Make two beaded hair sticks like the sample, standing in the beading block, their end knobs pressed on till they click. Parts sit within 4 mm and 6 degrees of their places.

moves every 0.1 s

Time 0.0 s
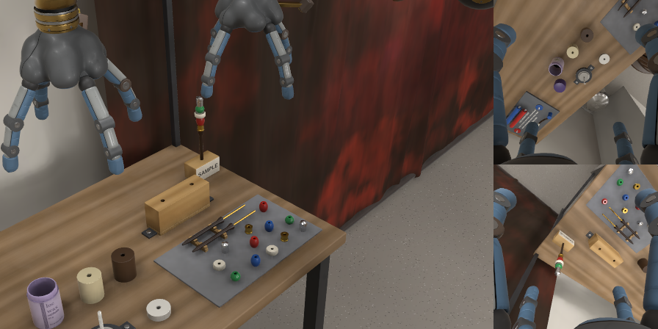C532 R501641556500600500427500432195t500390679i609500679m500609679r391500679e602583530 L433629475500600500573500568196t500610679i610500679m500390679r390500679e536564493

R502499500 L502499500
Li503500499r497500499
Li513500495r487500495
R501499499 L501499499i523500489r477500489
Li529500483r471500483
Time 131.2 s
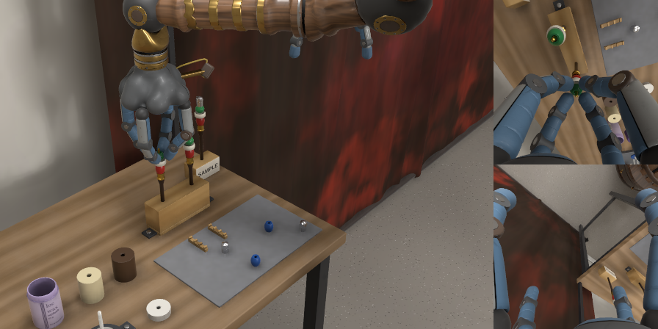C532 R546640602500600500427500432195t500390679i609500679m500609679r391500679e624589534 L458665522500600500596500472019t500520678i518500679m500482678r481501679e553576483

hold
Li504500499m500497500
Lm500498500
L501497499r500499499
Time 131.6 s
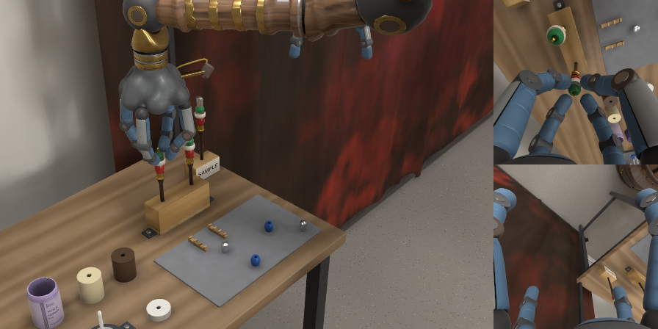C532 R546641602500600500427500432195t500390679i609500679m500609679r391500679e624589534 L458665522500600500596500472025t500523678i523500679m500478678r477501679e553576483

L501489499e499495506
L501481498e502494507
L505477496500501500500e506497504
L511479492500502500500
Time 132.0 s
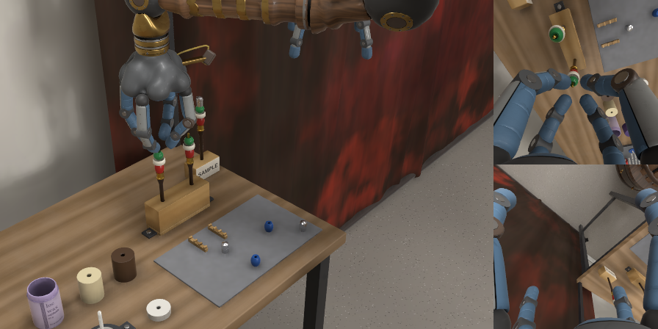C532 R546641602500600500427500432195t500390679i609500679m500609679r391500679e624589534 L459657521500600500596501471026t500523678i523500678m500478678r478500678e556575484

L521493485500503500500
L529509479500504499500
L533520476500505499500
L533526476499505500500e524515471
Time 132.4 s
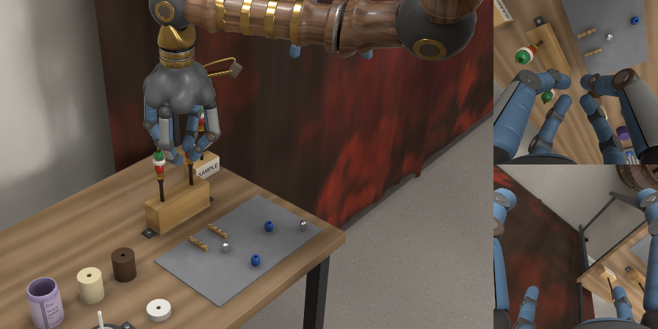C532 R546640602500600500427500432195t500390679i609500679m500609679r391500679e624589534 L472662512499600500594501465026t500523678i523500678m500478678r478500678e567582473

L531530477499505500500e521513473
L530532480500505499500e518511473
L527535481500504499500e514509475
L525537482500504499500e511507479
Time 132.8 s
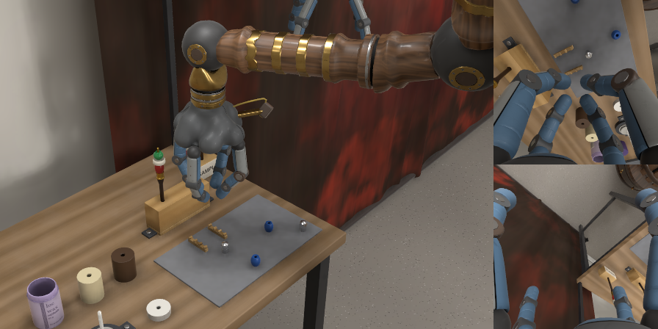C532 R546640602500600500427500432195t500390679i609500679m500609679r391500679e623589535 L483675504499600500591501459026t500523678i523500678m500478678r478500678e577587460

L521538485500505499500
L516536488500504499500
L509529493500503499500
L504520496500502500500
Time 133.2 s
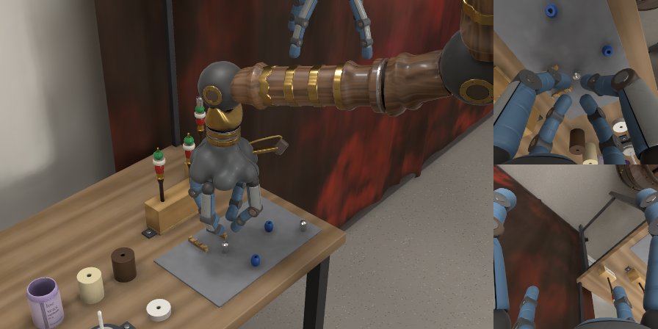C532 R546640602500600500427500432195t500390679i609500679m500609679r391500679e623589535 L490692499500600500588500453026t500523678i523500678m500478678r478500678e579589454

L502510498
L501502499
hold
hold
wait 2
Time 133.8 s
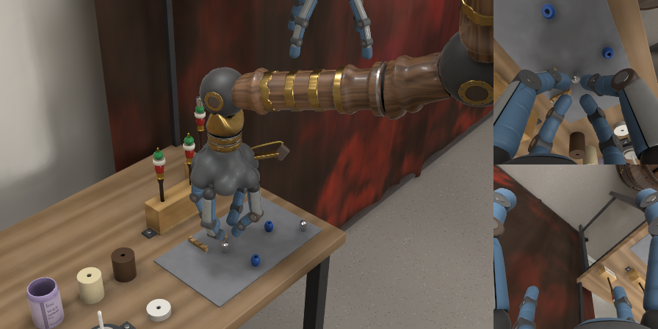C532 R546640602500600500427500432195t500390679i609500679m500609679r391500679e623589535 L490693499500600500588500453026t500523678i523500678m500478678r478500678e578590453

L499507499
L499514499
L499518498
L500519498
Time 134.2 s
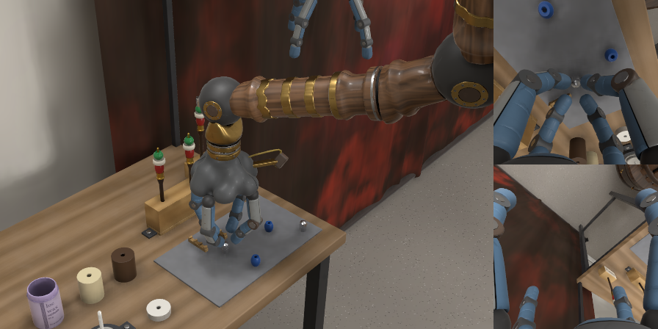C532 R546641602500600500427500432195t500390679i609500679m500609679r391500679e623589535 L490698499500600500588500453026t500523678i523500678m500478678r478500678e575590453

L500515499
L501509499
L501504499
hold
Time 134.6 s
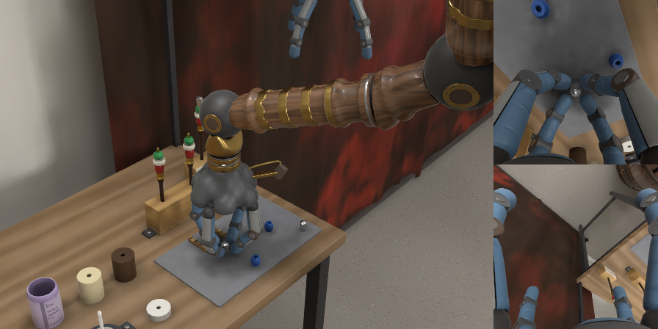C532 R546641602500600500427500432195t500390679i609500679m500609679r391500679e623589535 L490704499500600500588500453026t500523678i523500678m500478678r478500678e573591453

hold
Lt500498500i498500500m500502500r502500500
Lt500496500i496500500m500504500r504500500
hold
Lt500496500i496500500m500505500r504500500
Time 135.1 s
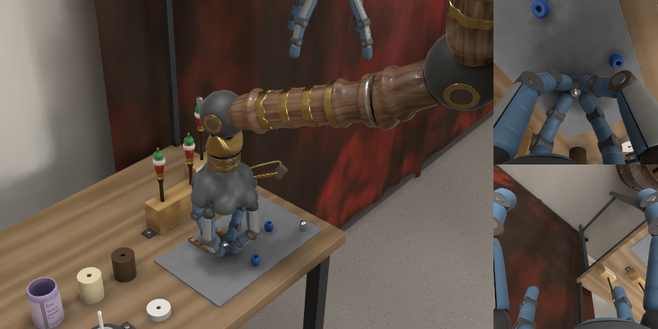C532 R546641602500600500427500432195t500390679i609500679m500609679r391500679e623589535 L490704499500600500588500453020t500519678i520500679m500480679r480500679e573591453

Lt500496500i496500500m500505500r504500500
Lt500496500i495500500m500505500r505500500
Lt500496500i495500500m500505500r505500500
Lt500499500i499500500m500501500r501500500
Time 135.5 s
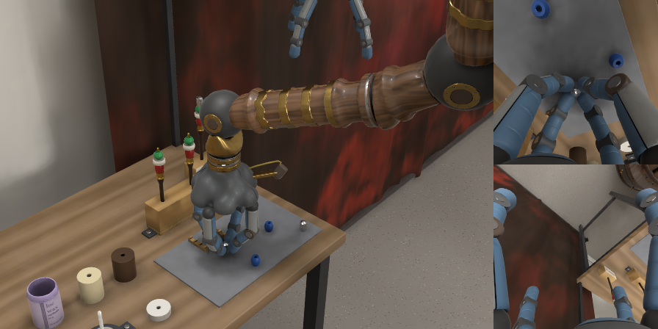C532 R546640602500600500427500432195t500390679i609500679m500609679r391500679e623589535 L490704499500600500588500453013t500516679i516500679m500484680r484500680e573591453

Lt500497498i495500497m500506497r505500497
Lt500496497i494500496m500507495r507500496
hold
Li495500497r506500497
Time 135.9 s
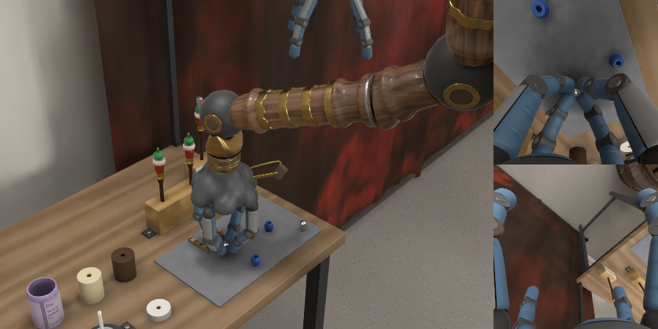C532 R546641602500600500427500432195t500390679i609500679m500609679r391500679e623589535 L490704499500600500588500453012t500516679i516500679m500485679r484500679e573591453

Lm500506497
hold
hold
L500491498
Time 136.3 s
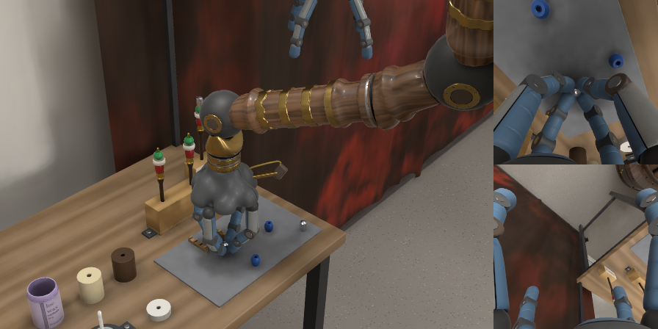C532 R546640602500600500427500432195t500390679i609500679m500609679r391500679e623589535 L490704499500600500588500453012t500516679i516500679m500484679r484500679e573591453

L500481499
L498470501
L495461503
L490456507
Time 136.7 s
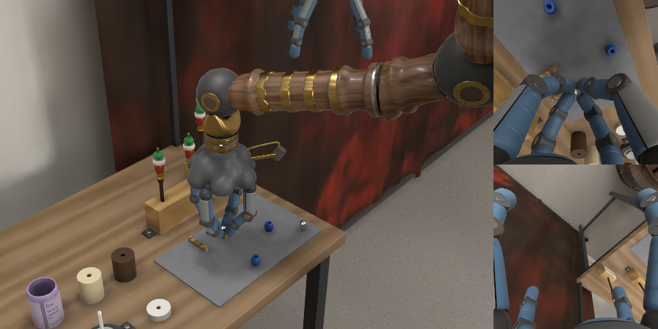C532 R546640602500600500427500432195t500390679i609500679m500609679r391500679e623589535 L488694500500600500588501453012t500516679i516500679m500484679r484500679e577590454

L486456510
L482457511
L479458513
L477459514
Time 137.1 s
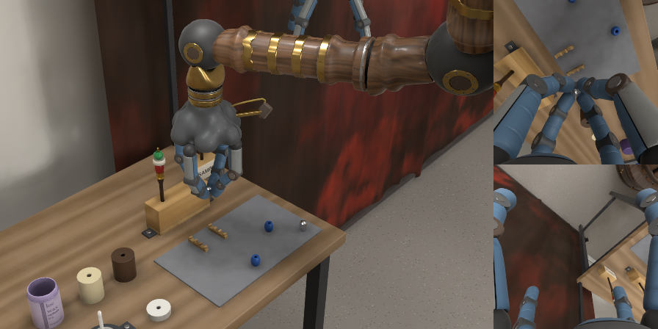C532 R546641602500600500427500432195t500390679i609500679m500609679r391500679e623589535 L481672506500600500588500453012t500516679i516500678m500484679r484500679e574588460

L476461515
L474463517e478486533
L473465518e477483536
L471469519e474482533
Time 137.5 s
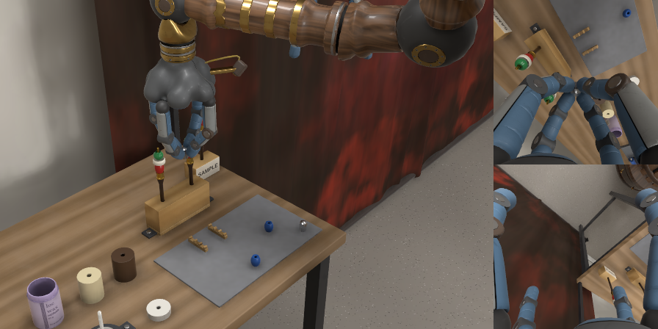C532 R546640602500600500427500432195t500390679i609500679m500609679r391500679e623589535 L469656514500600500588500453012t500516679i516500678m500484679r484500679e565582473

L471476518e473482530
L477485514
L484493510
L492498504
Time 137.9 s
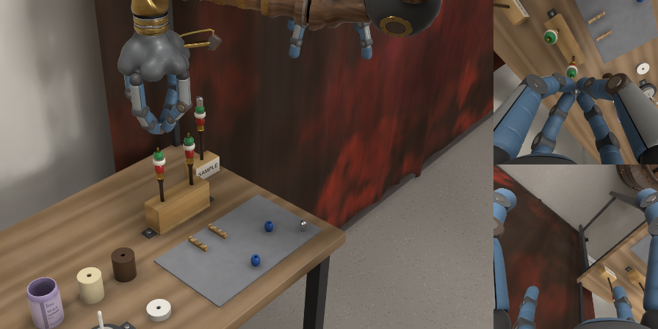C532 R546641602500600500427500432195t500390679i609500679m500609679r391500679e624589534 L458649521500600500588499453012t500516679i516500678m500484679r484500679e556576483

hold
hold
L501499499
hold
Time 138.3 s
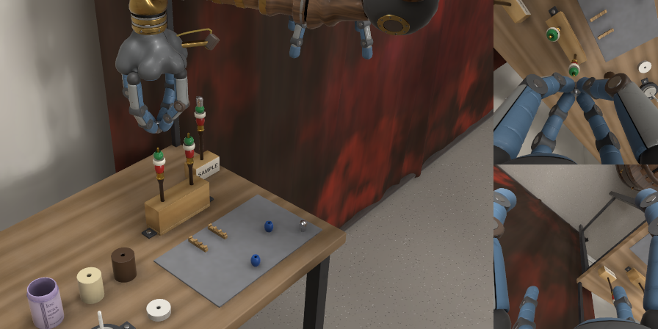C532 R546640602500600500427500432195t500390679i609500679m500609679r391500679e624589534 L458648521500600500588500453012t500516679i516500678m500484679r484500679e556576483

hold
L499506501m499506497r506501496
L498513502
L499516500
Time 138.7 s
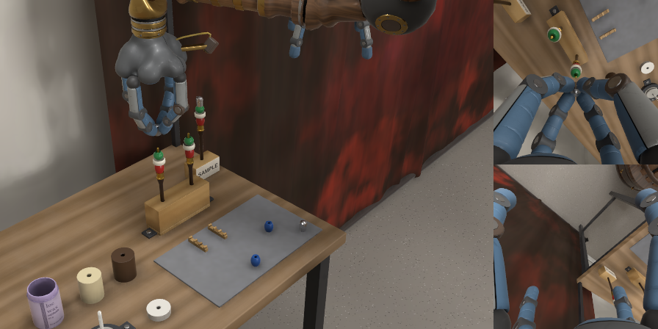C532 R546641602500600500427500432195t500390679i609500679m500609679r391500679e624589535 L457652522500600500588500453012t500516679i516500678m500484679r484500679e554576483

L500515499
L501514499
L501512498
L500508498
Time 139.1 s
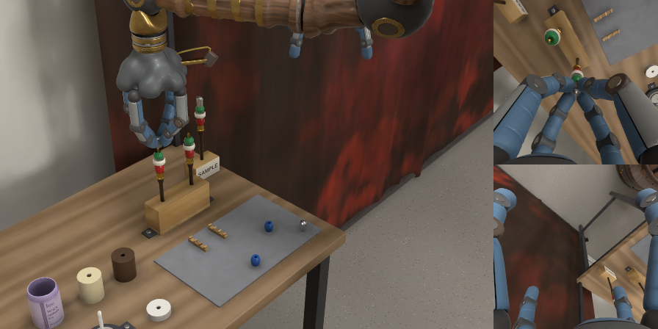C532 R546640602500600500427500432195t500390679i609500679m500609679r391500679e624589534 L457658522500600500588500453012t500516679i516500678m500484679r484500678e553577481

L500504498
L501502499
hold
hold
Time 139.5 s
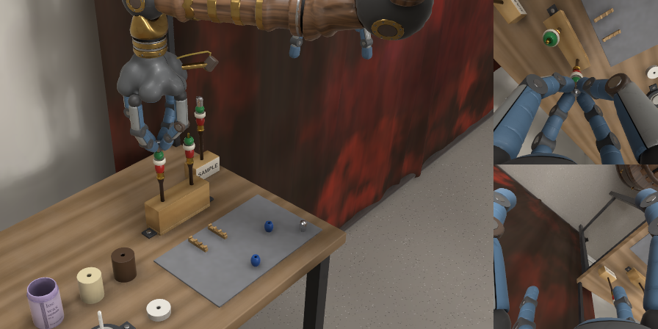C532 R546641602500600500427500432195t500390679i609500679m500609679r391500679e624589534 L457660522500600500588500453012t500516679i516500678m500484679r484500678e553577481

hold
L501499497
L502500496t500488493i484499491m500517490r518500490
L502501497t500477485i468500478m500533477r533500477
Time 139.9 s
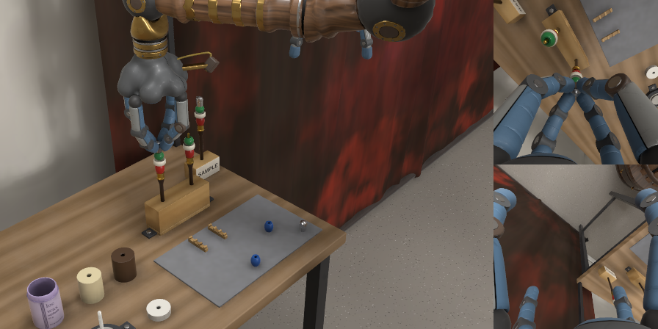C532 R546641602500600500427500432195t500390679i609500679m500609679r391500679e624589534 L458660522500600500588500453010t500515678i515500678m500485678r485500678e554578480

L501502498t500467475i455500461m500546460r546500460
L501504498
L501506498
L501509498
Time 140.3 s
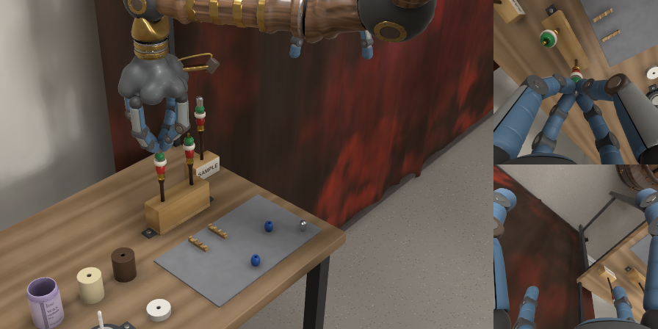C532 R546640602500600500427500432195t500390679i609500679m500609679r391500679e624589535 L458660522499600500588501453008t500514677i514500677m500486678r486500677e554578480

L501512497
L501513497
L501513497
hold
hold
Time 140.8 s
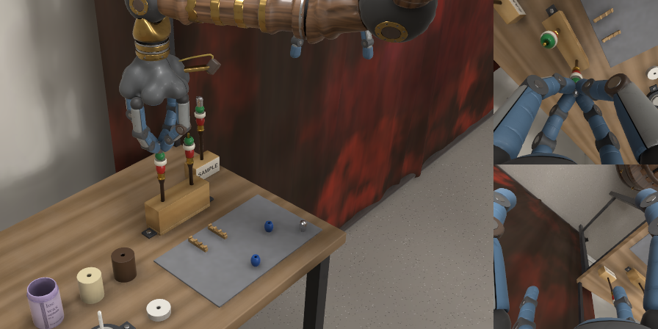C532 R547640602500600500427500432195t500390679i609500679m500609679r391500679e623589535 L458661522499600500588501453008t500514677i514500677m500486678r486500677e553578480

L500508497e497498503
L500503497
L500499498
L500496497
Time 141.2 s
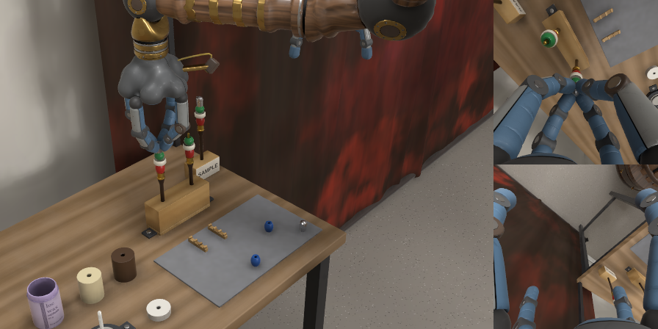C532 R546641602500600500427500432195t500390679i609500679m500609679r391500679e623589535 L458660522499600500588501453008t500514677i514500677m500486678r486500677e554577481

L501494498
L501493498
hold
L501498499
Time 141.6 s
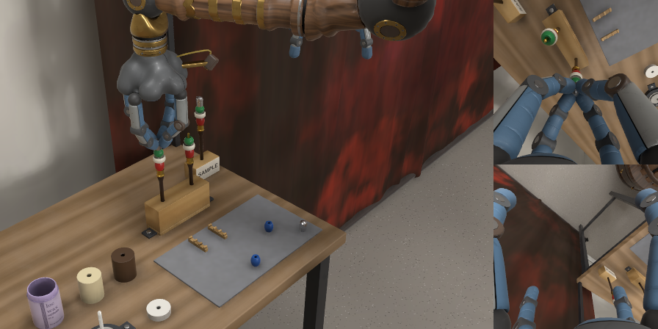C532 R546640602500600500427500432195t500390679i609500679m500609679r391500679e624589534 L458658521500600500588500453008t500514677i514500677m500486678r486500677e554577481

hold
hold
L501502499503500500500t500471478i458500464m500543463r542500464
L501503498505500500500t500476483i464500472m500537471r536500472
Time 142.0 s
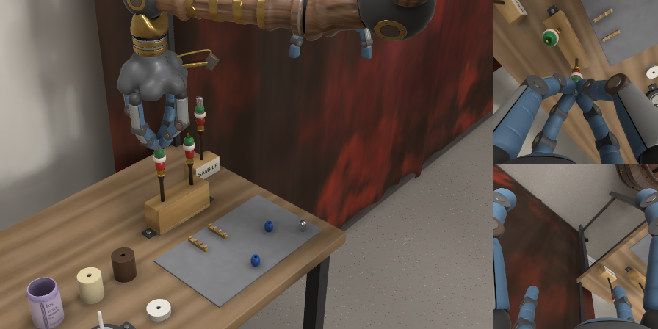C532 R546641602500600500427500432195t500390679i609500679m500609679r391500679e624589534 L458659522500600502588501453008t500514677i514500677m500486678r486500677e554578480

L501503498504500500500t500481488i471500480m500530479r529500480
L500503499t500486492i479500486m500523485r522500486
L500502499t500491495i485500491m500516490r515500491
Lt500492496i488500493m500513493r512500494
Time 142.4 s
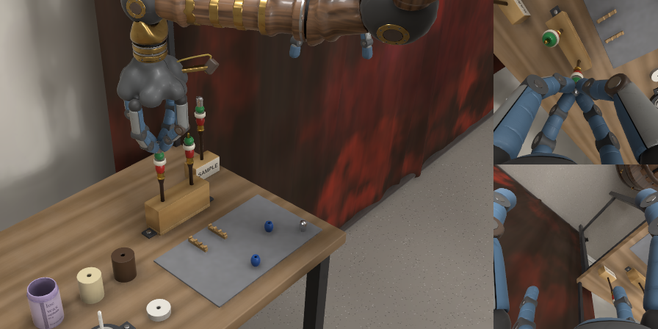C532 R546640602500600500427500432195t500390679i609500679m500609679r391500679e624589534 L458660522500600505588503453010t500515678i515500678m500485678r486500678e554578479

Lt500493497i489500494m499511494r510500495
Lt500494497i491500495m499510495r508501495
Lt500496498i493500497m500507497r506500497
Lt500498499i498500499m500503499r502500499
Lt500501500i500500499m500500499r500499500
Li501500500m500499500r499500500
Lt500502499i502500499m500498499r498500499
Lt500503500i502500500m500498500r498500500
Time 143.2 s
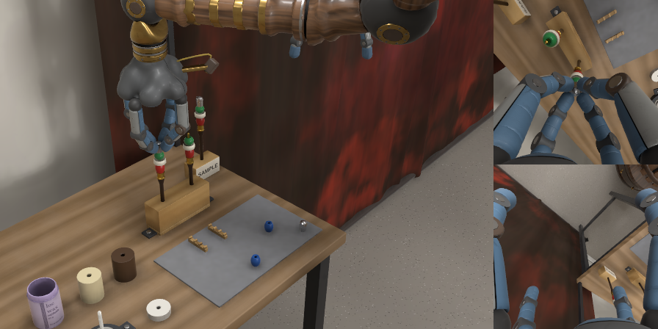C532 R546640602500600500427500432195t500390679i609500679m500609679r391500679e624589535 L458660522500600505588503453014t500517678i517500679m500483679r484500678e554578479

Lt500505500i505500500m500494500r494500500
Lt500505500
Lt500503500r496500501
hold
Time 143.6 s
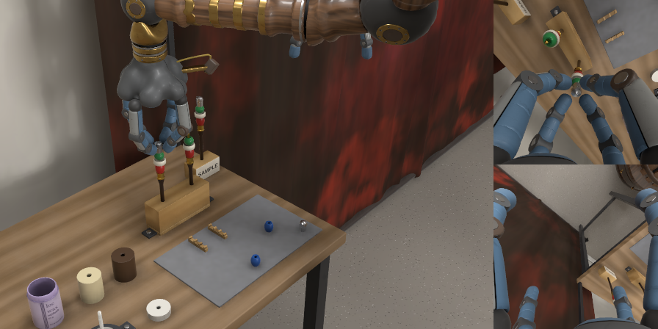C532 R546640602500600500427500432195t500390679i609500679m500609679r391500679e624589534 L458660522500600505588503453025t500522678i522500678m500478679r478500678e554578479

L501498498
L501488498
L503478499
L513480499e511498503
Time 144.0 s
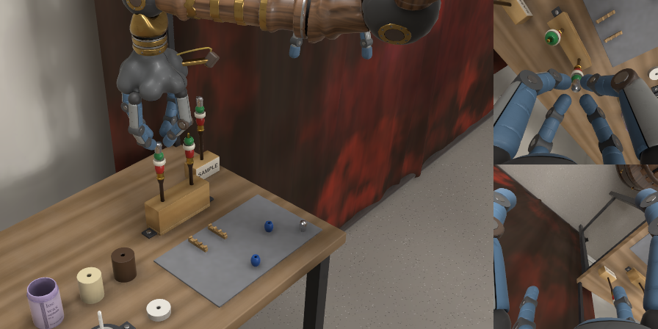C532 R546641602500600500427500432195t500390679i609500679m500609679r391500679e624589534 L458655522500600505588503453026t500523678i522500679m500477679r478499679e556578479

L527490497
L539503496499500500500
L546514495e524519466
L548519496499500499500e514526449
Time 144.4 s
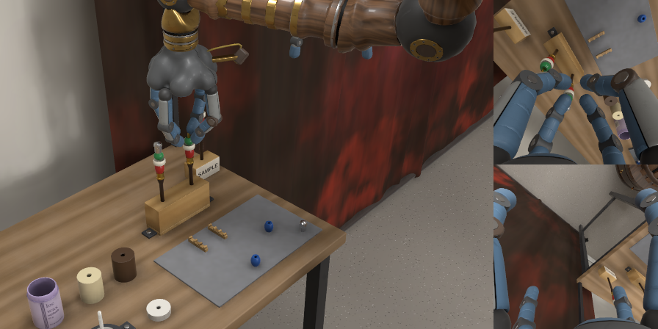C532 R546641602500600500427500432195t500390679i609500679m500609679r391500679e624589534 L474656521499600505588503453026t500523678i522500679m500477679r478500679e568584470

L546521495e503527441
L542522495499501499500e494522443
L538521495e486518447
L536521496500500498500e477514448
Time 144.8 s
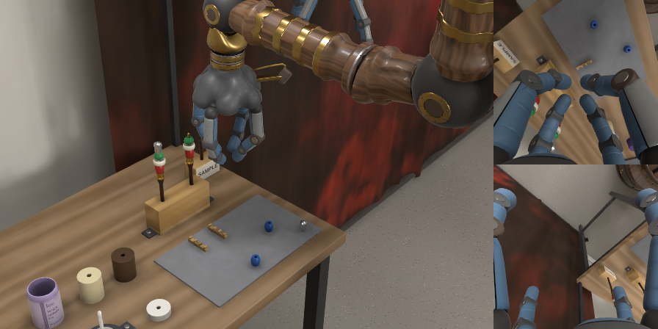C532 R546640602500600500427500432195t500390679i609500679m500609679r391500679e623589535 L492665519498600503588503453026t500523678i522500679m500477679r478500679e567594442

L534520496500500498500e467510451
L532519496e462506457
L532519495500500498500e467502467
L540525494e475500473
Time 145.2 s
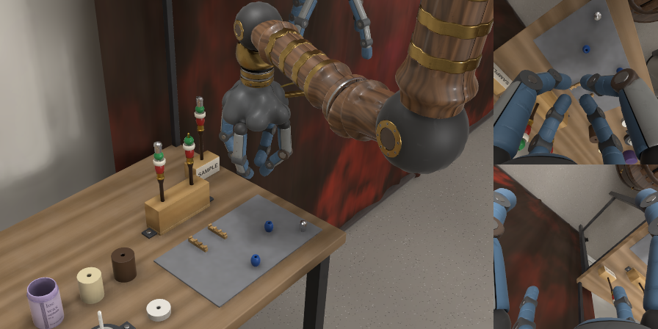C532 R546640602500600500427500432195t500390679i609500679m500609679r391500679e623589535 L505672519499600502588502453026t500523678i522500679m500477679r478499679e551597423

L549534491499499498500e481499476
L552538492
L543534495499500499500
L529528496
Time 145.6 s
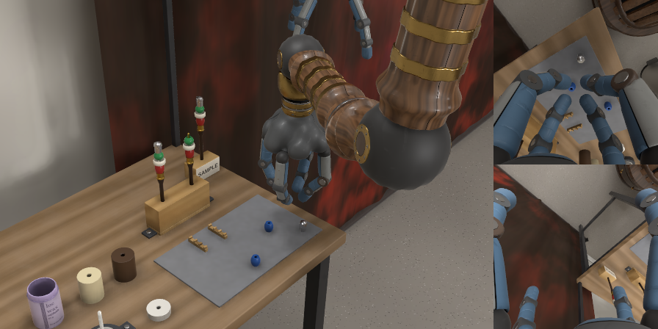C532 R546640602500600500427500432195t500390679i609500679m500609679r391500679e623589535 L524687516499600500588501453026t500523678i522500679m500477679r478499679e545597416

L518521498e509501505
L508512499
L503503499
L501500498
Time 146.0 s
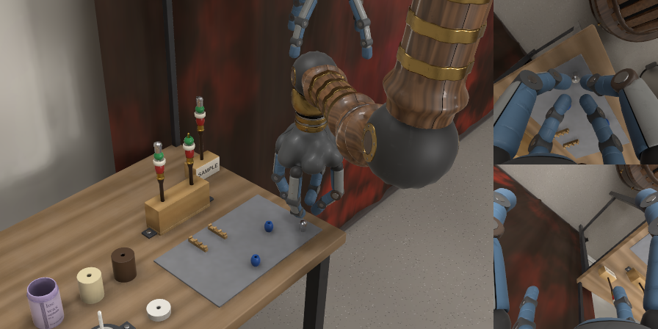C532 R546641602500600500427500432195t500390679i609500679m500609679r391500679e623589535 L529693516500600500588500453026t500523678i522500679m500477679r478499679e547597416

hold
L500500499
L500506499
L499513499
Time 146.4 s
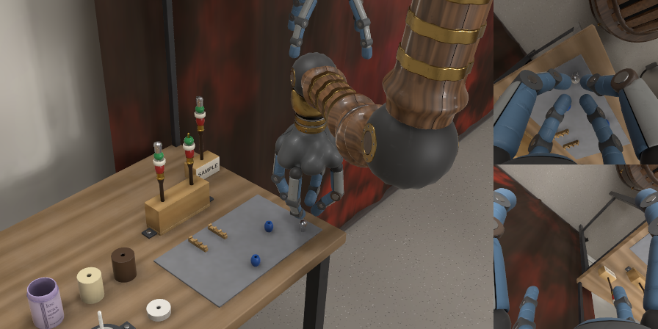C532 R546640602500600500427500432195t500390679i609500679m500609679r391500679e623589535 L529694516500600500588500453026t500523678i522500679m500477679r478499679e548597417

L499517499
L500519499
L500515499
L500510498
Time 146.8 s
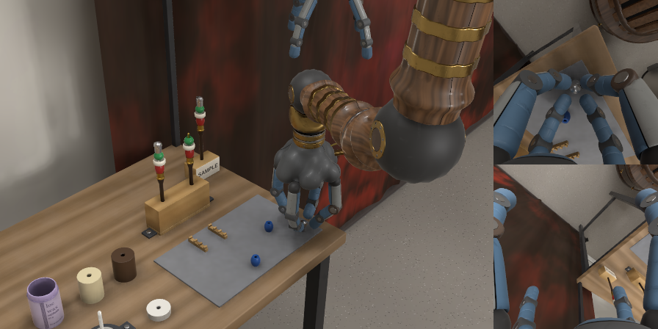C532 R546641602500600500427500432195t500390679i609500679m500609679r391500679e623589535 L529702516500600500588500453026t500523678i522500679m500477679r478499679e550597420

L501505499
L501501499
hold
hold
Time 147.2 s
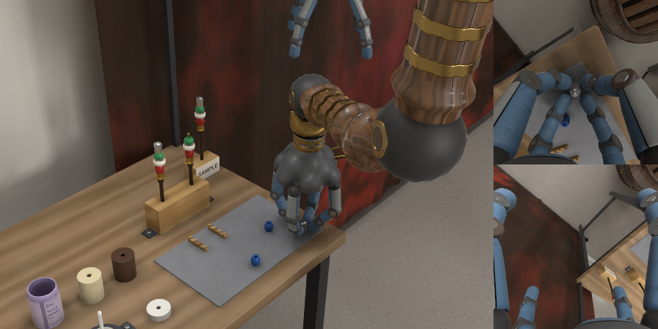C532 R546640602500600500427500432195t500390679i609500679m500609679r391500679e623589535 L529704516500600500588500453026t500523678i522500679m500477679r478499679e551597420

Lt500499500i498500500m500502500r503501500
Lt500496500i496500500m500505500r505501500
Lm500505500r506500500
Lt500496500i495500500m500506499r506500499
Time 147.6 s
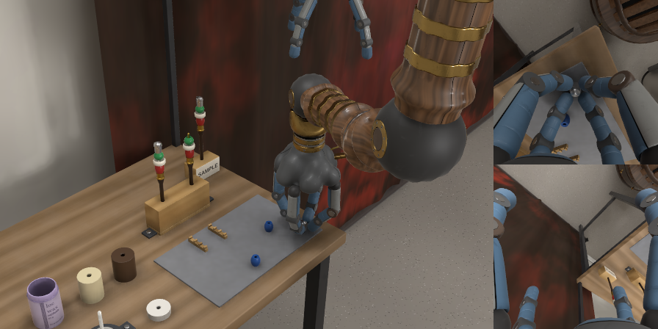C532 R546641602500600500427500432195t500390679i609500679m500609679r391500679e623589535 L529704516500600500588500453018t500519678i519500679m500481679r482500679e551597420

Lt500496500i495500500m500506499r506500499
Lt500496501i495500500m500505500r506500500
Lt500496501i500500499m499500500r500500499
Lt500498498i495500497m500504497r505500497
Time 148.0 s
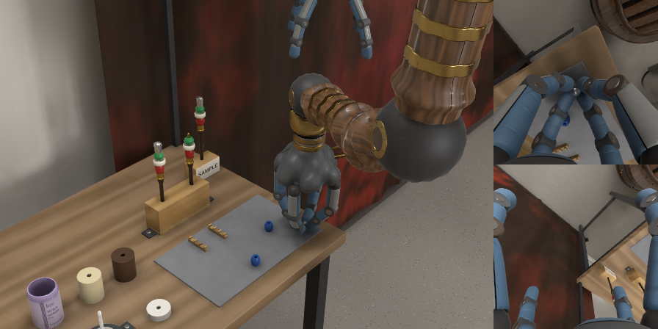C532 R546640602500600500427500432195t500390679i609500679m500609679r391500679e623589535 L529704516500600500588500453013t500516680i518500679m500483680r484500680e551597420

Lt500497496i492500495m500507495r507500495
Lt500498497i493500497
Lm500506497
Lr506499497
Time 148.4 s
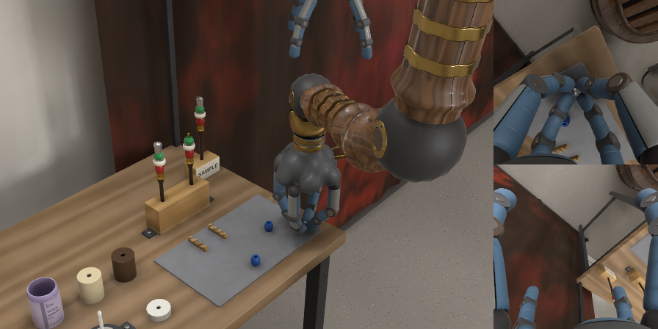C532 R546641602500600500427500432195t500390679i609500679m500609679r391500679e623589535 L529704516500600500588500453012t500516678i516501679m500484678r485501679e551597420

hold
L500498499
L500491499
L500482499
